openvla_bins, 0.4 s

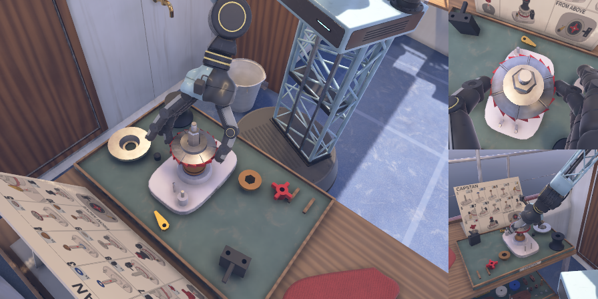R -67 -13 723, -28 92 27, -93 -33 17, 103, tips 0 -65 176, 30 94 177, 0 62 178, -30 98 176. Camera 699, 7 -61 -79

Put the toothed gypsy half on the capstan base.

126 148 154 128 128 128 148 128 128 128 128 128 128 128 128 128 128 128 128
